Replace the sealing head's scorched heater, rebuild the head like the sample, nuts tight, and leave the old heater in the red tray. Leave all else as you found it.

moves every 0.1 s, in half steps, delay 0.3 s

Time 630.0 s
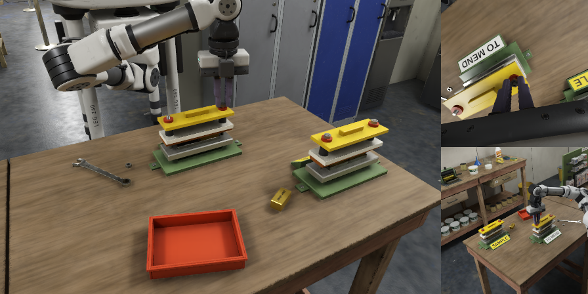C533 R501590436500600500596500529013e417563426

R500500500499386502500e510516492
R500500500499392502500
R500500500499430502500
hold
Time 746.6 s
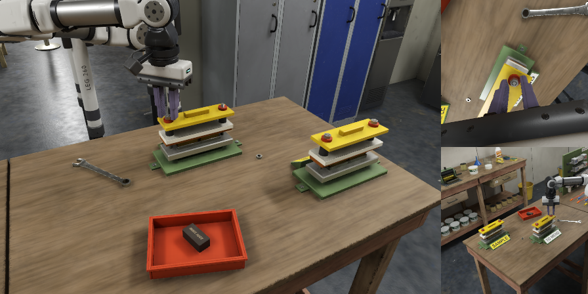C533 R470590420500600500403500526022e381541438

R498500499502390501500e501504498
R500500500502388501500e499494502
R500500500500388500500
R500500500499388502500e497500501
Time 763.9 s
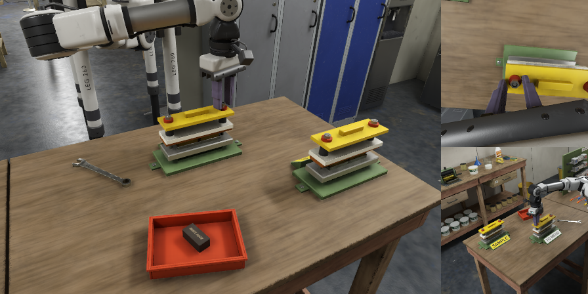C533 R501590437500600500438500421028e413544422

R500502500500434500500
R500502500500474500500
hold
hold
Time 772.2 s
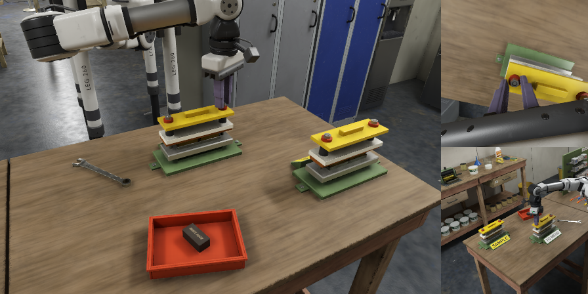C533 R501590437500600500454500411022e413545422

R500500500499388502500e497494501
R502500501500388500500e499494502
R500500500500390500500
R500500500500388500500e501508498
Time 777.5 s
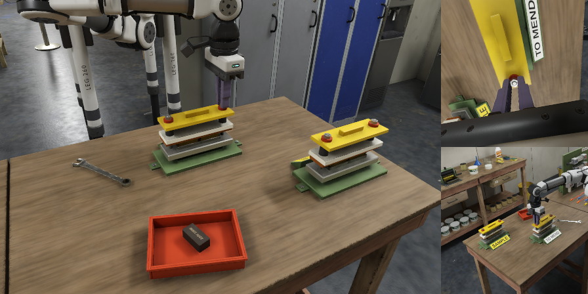C533 R501590437500600500456500590013e411527428

R500500500500500500509
hold
hold
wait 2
R500500500500476500500
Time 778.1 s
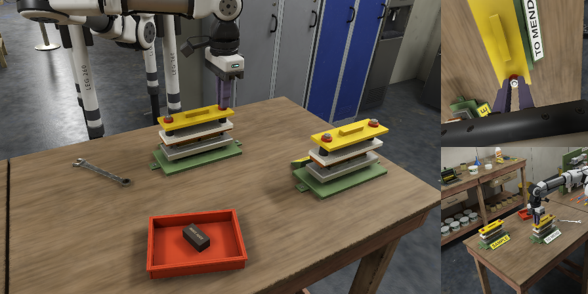C533 R501590437500600500456500590020e411527428

R500500500500434500500
R500500500500402500500
R500500500500390500500
R500502500499388502500e505544484
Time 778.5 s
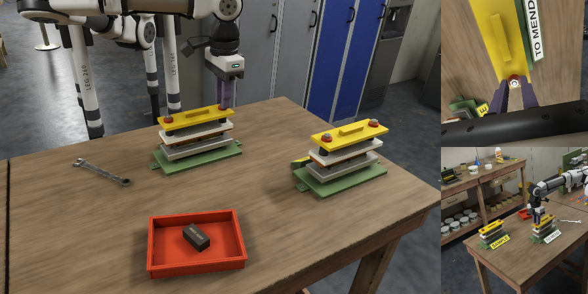C533 R501590437500600500451500587022e411528428

R500500500499388502500
R500500500502388501500
R500500500500388500500
R500500500500388500500e509540489
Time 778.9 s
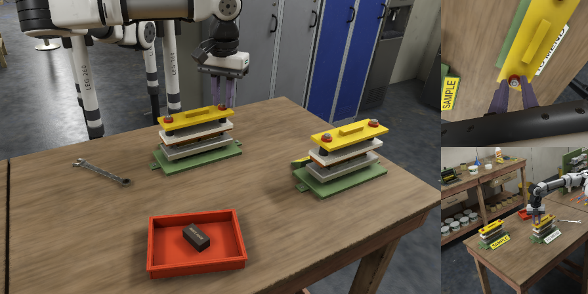C533 R501590437500600500405500531022e411536425

R500500500499388502500e507524493
R501500498499388502500e503500499
R500500500499388502500
R500500500500388500500e499496502
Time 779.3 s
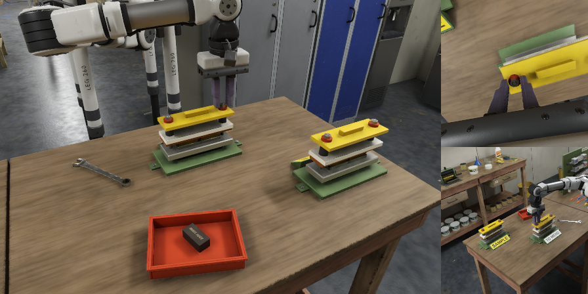C533 R501590437500600500412500453022e413544422

R500500500500388500500e499496502
R500500500500388500500
R499500502502388501500e500502500
R500502500499388502500e499494502
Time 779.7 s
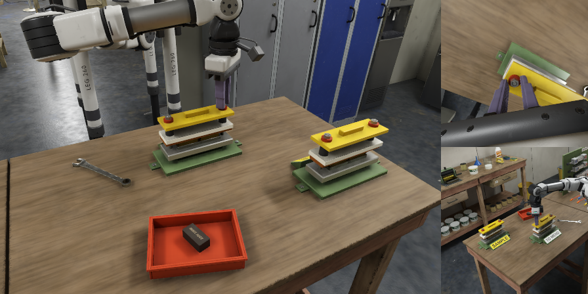C533 R501590437500600500473500404022e413545422

R500500500499388502500
R500500500500388500500e499494502
R501500498502390501500
R500500500499390502500e500498500
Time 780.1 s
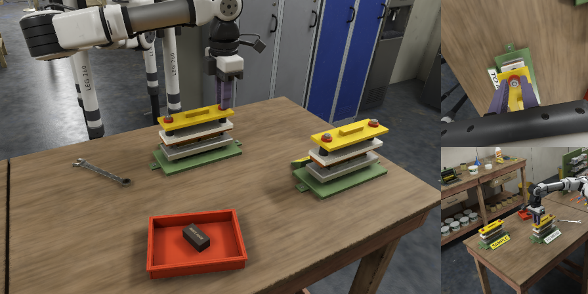C533 R501590437500600500551500414022e413544422

R500500500500388500500e499496502
R500500500500388500500
R500500500500388500500e501508498
R500500500499388502500e502496501
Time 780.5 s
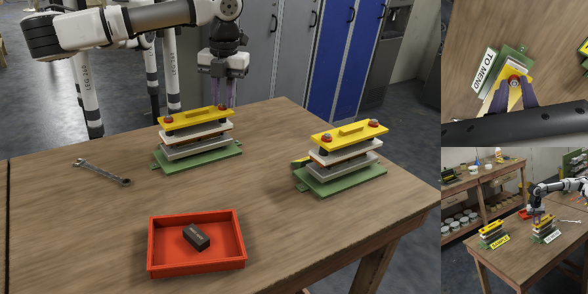C533 R501590437500600500597500477022e413545422

R500500500499388502500
R500500500499412502500
R500500500500454500500
hold
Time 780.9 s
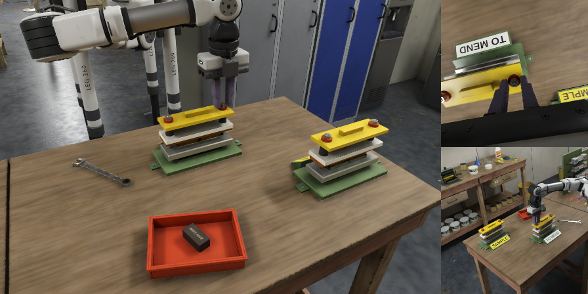C533 R501590436500600500584500554022e413545422

hold
hold
R500500500500500500487
hold
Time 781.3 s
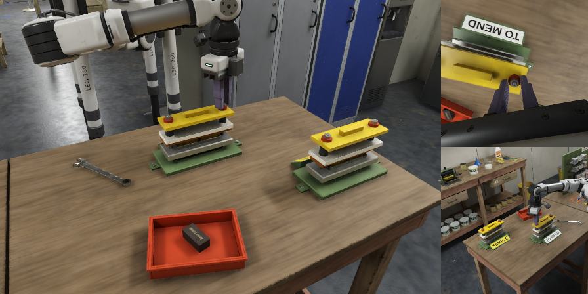C533 R501590437500600500556500583022e413547421

hold
hold
hold
hold
R500500500500524500500
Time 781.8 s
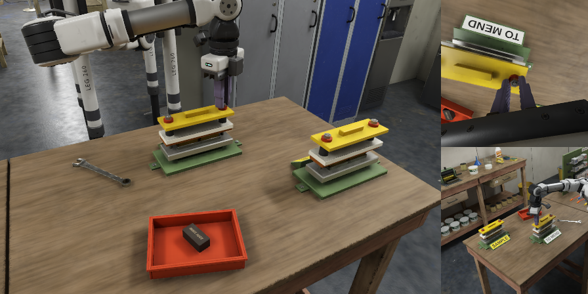C533 R501590437500600500556500583013e413547421

R500502500500566500500
R500502500500598500500e495464509
R500502500500608500500
R500502500501610498500
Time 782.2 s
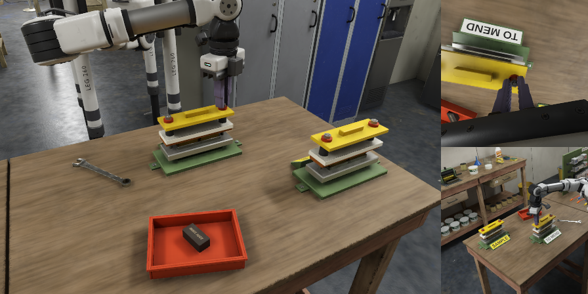C533 R501590437500600500565500576013e413547421

R500502500501610498500
R500502500501610498500
R502502501500610500500
R500502500500610500500e500480507
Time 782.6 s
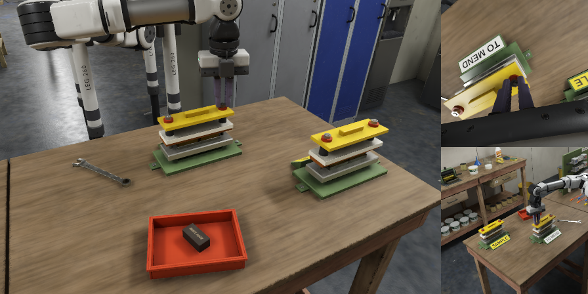C533 R501590437500600500600500508013e412540423

R500502500500610500500e501492503
R500502500499610497500e499498502
R500502500499610497500e497502501
R500502500500610500500e499496502
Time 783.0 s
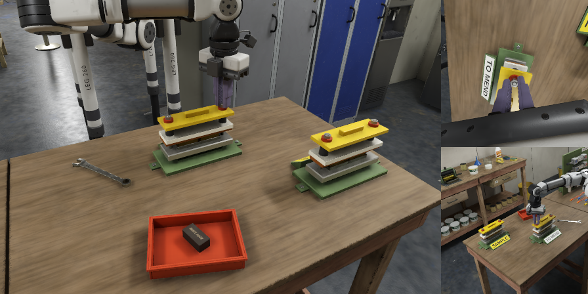C533 R501590437499600500576501435013e411533426

R500502500500610500500e502506497
R502502501500610500500
R502502501501610498500e501506498
R500502500499610497500e497504501
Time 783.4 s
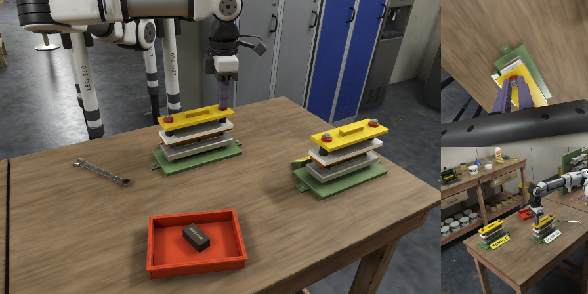C533 R501590437500600500507500400013e411532426

R500500500500610500500e498504499
R500500500500610500500e501502498
R502500501500610500500e502494501
R502500501498610499500e501504498
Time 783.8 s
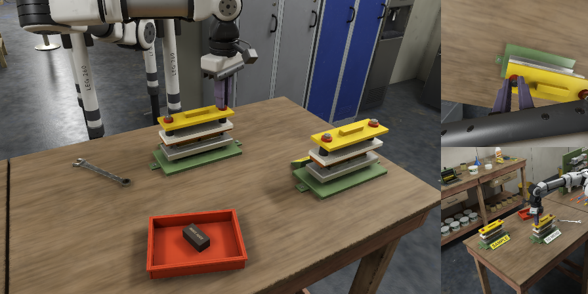C533 R501590436500600500434500425013e411533426

R502502501499612497500
R500502500501612498500e498504499
R500502500501612498500e498502499
R502500501500588500500
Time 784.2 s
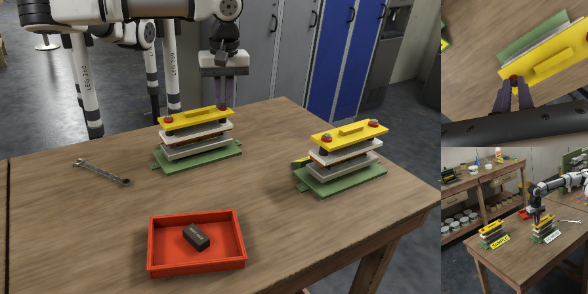C533 R501590436499600500400499494013e412532426

R502500501500546500500
hold
hold
R500492500501502498515
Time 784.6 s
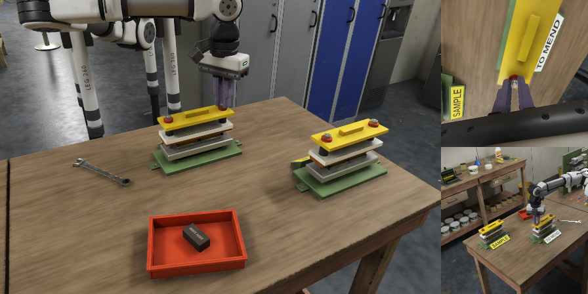C533 R501590437499600500418500558013e411531426

R498482499
R488456497500512500500
R470430491498524499500
R438436483498538499500e438474532
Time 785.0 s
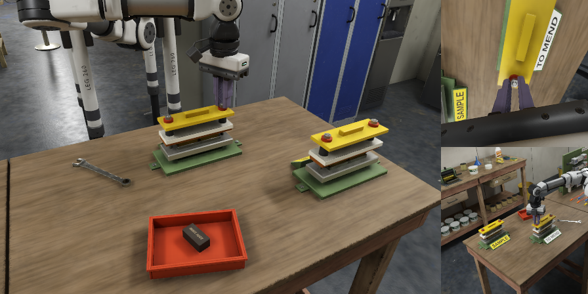C533 R501590437500600500420500560013e411531426

R410470471500544500500
R395498464502548501500
R390514466502548501500
R389528467500548500500
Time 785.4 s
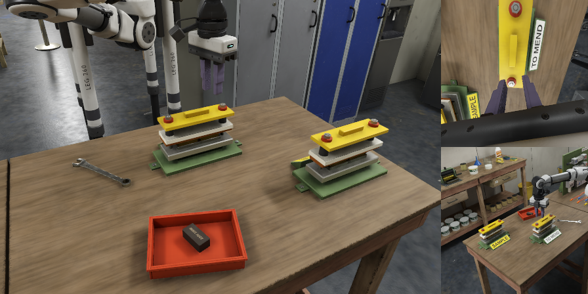C533 R492579434500600499433501574028e404526431

R392536467500548500500e411522561
R394542466500548500500e418526562
R397546465501546503500e428524561
R397550465501546503500e437522560
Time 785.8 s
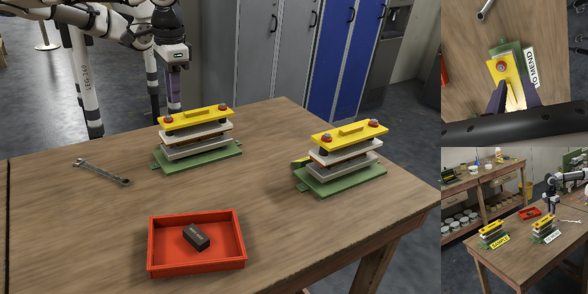C533 R469583426501600500462500593028e383527442

R400554467499548502500e442524561
R402558468500548500500
R406564470500548500500
R413570473499546502500
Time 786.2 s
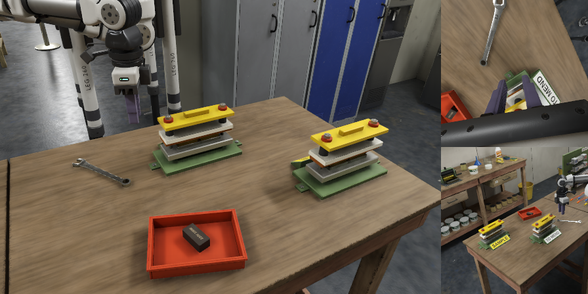C533 R448593419500600500496500600028e367533455

R424572475499544502500
R448560482500536500500
R473546491498526499500
R490524496
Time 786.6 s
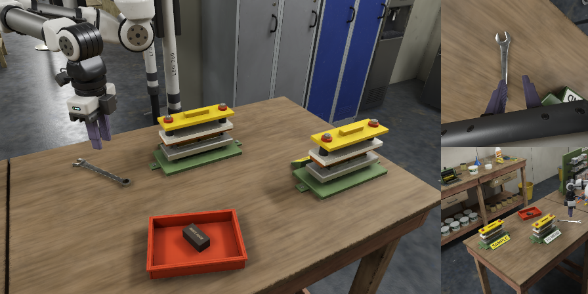C533 R429607413500600500530500596028e358538466

R497508501499504502500
R500500500
hold
hold
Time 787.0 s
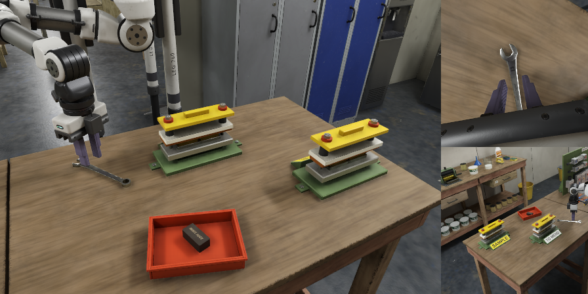C533 R424615411500600500544500590028e355542469

hold
R500514500500494500500
R500528500500492500500
R501536498500492500500
R501532498500494500500
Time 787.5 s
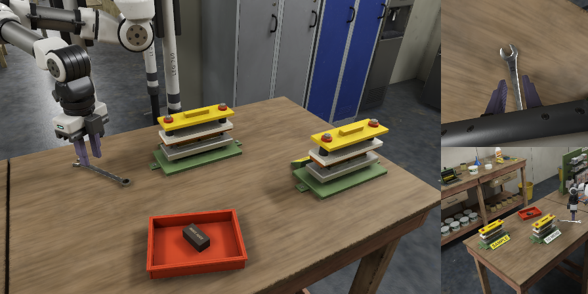C533 R424615411500600500545500590028e355542469

R500520500
hold
hold
R500504500500500500479
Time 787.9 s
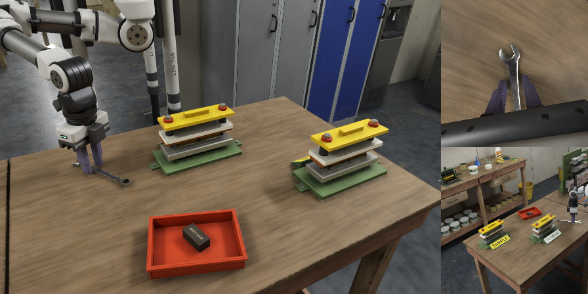C533 R424621411500600500540500592028e355545467

hold
hold
hold
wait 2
R497500498
